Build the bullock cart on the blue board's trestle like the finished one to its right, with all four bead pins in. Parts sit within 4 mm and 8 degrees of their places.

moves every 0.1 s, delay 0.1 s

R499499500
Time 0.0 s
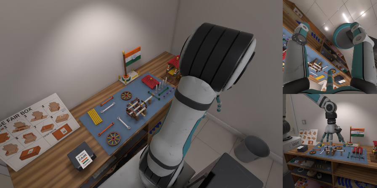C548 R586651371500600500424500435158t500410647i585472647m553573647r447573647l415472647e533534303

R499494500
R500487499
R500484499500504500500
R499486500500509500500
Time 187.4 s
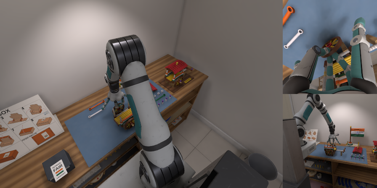C548 R458692397500600500563501423009t500488646i596469643m507510646r492511646l400468640e490554335

R509499490
R510499489
R509499490
R508499491
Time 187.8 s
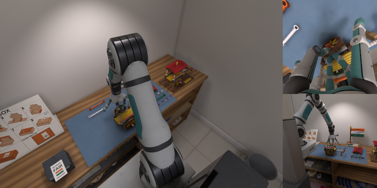C548 R461692393500600501563501423009t500488646i596469643m507510646r492511646l400468640e491552334

R505499494
R502499498
hold
hold
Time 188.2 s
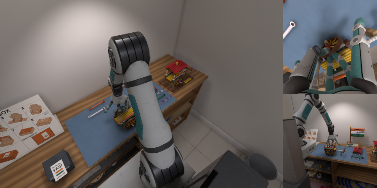C548 R463692391499600501563501423009t500488646i596469643m507510646r492511646l400468640e492550332

Rt500510494i503499498m498492496r502493496
Rt500504498i501499499m499497499r501498499
Rt500499500i501500500m500501500r500501500
Rr499501500
Rm501500500
Rt500500499m501500500r499501500
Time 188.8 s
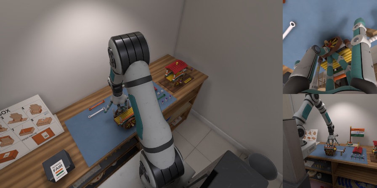C548 R463692391500600500563501423013t500486647i595470643m508512646r492512646l400468640e492550332

Rt500497500i503499498m503502500r498502500l498499498
Rt500495499m503503499r497503500
Rt500496500i503499498m502503500r498502500l497499498
Rt500498500i508497494
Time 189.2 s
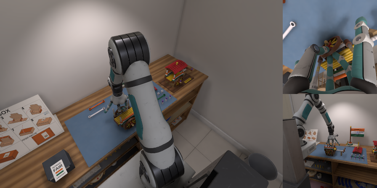C548 R463692391500600500563501423018t500483646i598469642m510513646r490514646l401468641e492550332

Ri509497493l490497492
Ri511496491l493498495
Ri508497493
Rl492497493
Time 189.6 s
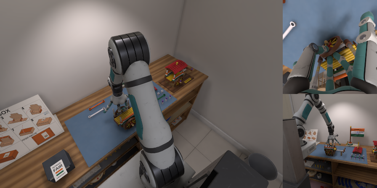C548 R463692391500600500563501423021t500481646i609465633m511515646r489515646l395466636e492550332

Ri503499497l495498495
R501497499l495498495
R501489499
R501479500
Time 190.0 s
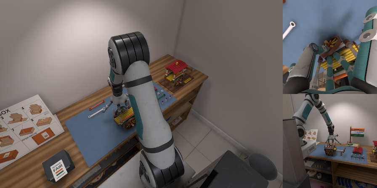C548 R463692391500600500563501423021t500481646i612464630m511515646r489515646l389464631e492550332

R503468500500501500500
R505462501
R512464505500501502500
R520471508500502503500
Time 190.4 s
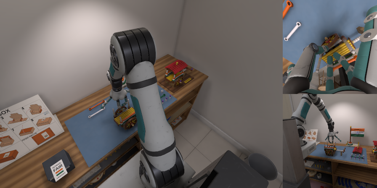C548 R464679391500600501563501422021t500481646i613464629m511515646r489515646l387463629e496545325

R529483512500503503500
R537493516499504504500
R543502519500505505500
R547509520500506506500
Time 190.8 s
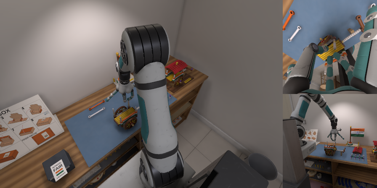C548 R478671398493600500558504419021t500481646i613464629m511515646r489515646l387463629e506542325

R549511521500506506500
R549512521500505506500
R548512520500505506500
R548511520500506505500
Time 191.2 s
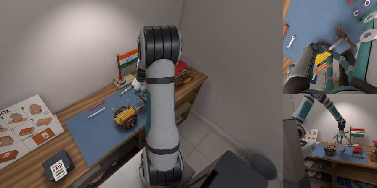C548 R499676407483599501550509414021t500481646i613464629m511515646r489515646l387463629e515546333

R548511520500506505500
R547512520500505506500
R547512520499505506500
R548511520499505506500
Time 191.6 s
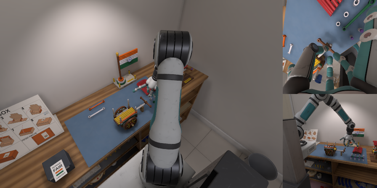C548 R519682417474597501542512410021t500481646i613464629m511515646r489515646l387463629e527555342

R548511520499506506500
R547511519499506505500
R547511519499505505500
R546511519499505506500
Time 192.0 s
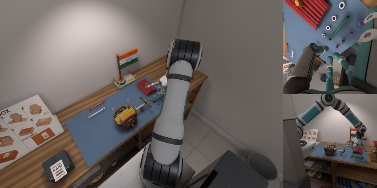C548 R537686425467594501534513407021t500481646i613464629m511515646r489515646l387463629e536563348

R542512518499505505500
R536513515500504504500
R525518510500503503500
R515523505
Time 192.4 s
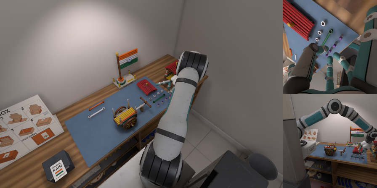C548 R557693435459591502526514404021t500481646i613464629m511515646r489515646l387463629e549582355

R506522502500501500500
R501516500
R500509499
hold
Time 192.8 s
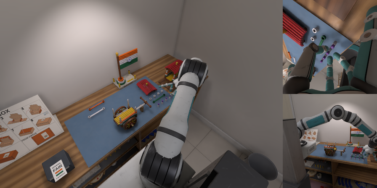C548 R560702436458591502525514404021t500481646i613464629m511515646r489515646l387463629e551588357

hold
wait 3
R499498499
hold
hold
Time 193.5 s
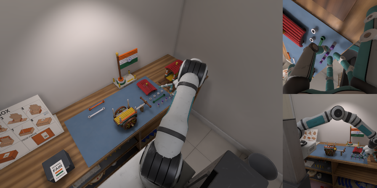C548 R560702436458591502525514404021t500481646i613464629m511515646r489515646l387463629e551588357

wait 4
R499506499
R499513499501500501500
R499515499
R500511500t500501500m499499500
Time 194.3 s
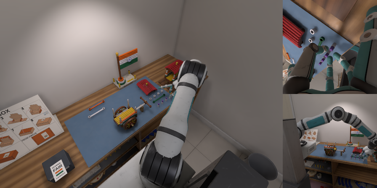C548 R559705436457590503525514404021t500481646i613464629m511515646r489515646l387463629e551590358

R499507499t500505500m498496500r502497500
R499503499
R500500499t500505500m497496500r502497500
R500500499t500505500m497496500r502497500
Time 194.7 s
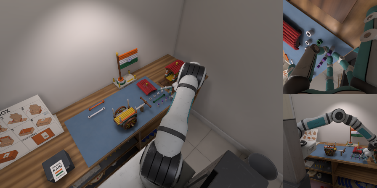C548 R559709436457590503524515404016t500485646i613464629m509512647r490513646l387463629e552593359

Rt500505500m497496500r502497500
Rt500499500m497496500r501498500
Rt500502499m499499499r501498499
Rt500506496i497501503m497497497r503496497l503501503
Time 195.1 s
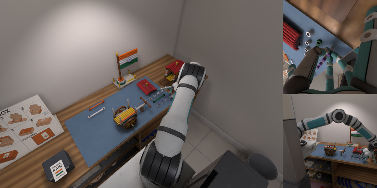C548 R559710436457590503524515404010t500487647i613464629m507509647r492512647l387463629e552593359

R499497499t500507496i494502505l506502505
R499489499t500507496i494502505m497496497r503495497l506502505
R500480498i494502505r503494497l506502505
R500473498t500506497i494502505l506502505
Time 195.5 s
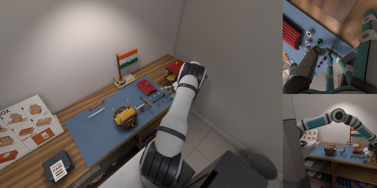C548 R559708436457590503524515404008t500489646i608465634m506508646r492512647l392465633e551592358

R500468499i494502505m497497498l506502505
R500459499i494502504r504494496l506502504
R500451499i494502504l506502504
R500446499i495501503l506502504
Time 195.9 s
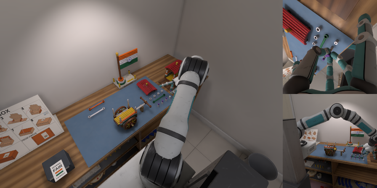C548 R559694436457590503524515404008t500489646i601467639m506508646r492511647l399467639e550583355

R500446498i495501503l506502504
R500446498
R499447499500499500500
R494451501501496499500
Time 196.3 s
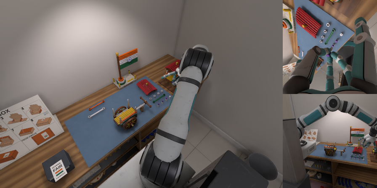C548 R559667436457590503525515404007t500489646i595469643m506508646r492511646l406470644e547569348

R487459503501492498500
R477471506502487496500
R468482510504482494500
R459494512505477493500
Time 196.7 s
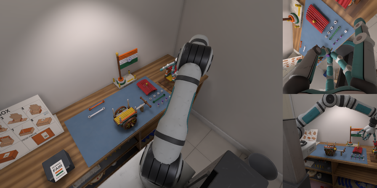C548 R552652438462592500540517410007t500489646i594469643m506508646r492511646l407470644e540564347

R453503513504473493500
R449508512503470494500i499501501m497498498r503493496
R448510510502469494500
R448510505501469494500
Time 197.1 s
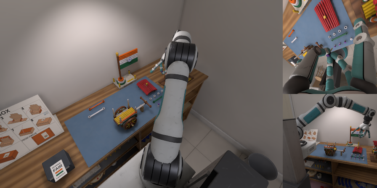C548 R531654444473596491575515436007t500489646i594469643m506508646r492511646l407470644e528568353

R447511500501468495500i501500499
R447510495500468495500
R448510491500468495500
R449510485499468496500i498500501m497498499r504493496
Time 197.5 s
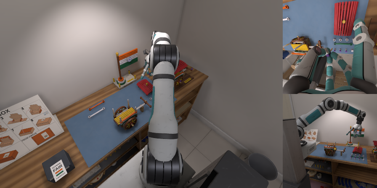C548 R511658443486598483596509473007t500489646i594470643m506508646r492511646l407470644e518570356

R451510480498469497500
R453509475498471497500
R455509471498472497500
R457509467497473497500
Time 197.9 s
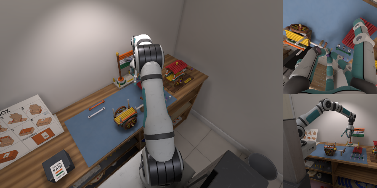C548 R490663435502597478598503521007t500489646i592470644m506508646r492511646l407470644e505569354

R460508465496474497500
R462508463494475498500
R463509462493476499500
R463511463492477499500
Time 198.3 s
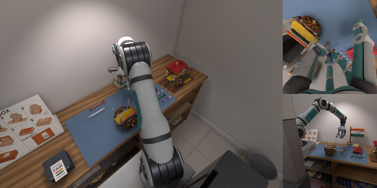C548 R472668420516596475581502558007t500489646i592470644m506508646r492511646l407470644e494565348

R465515465492479499500
R471524470492482500500
R478531477494486500500
R487535485496492500500
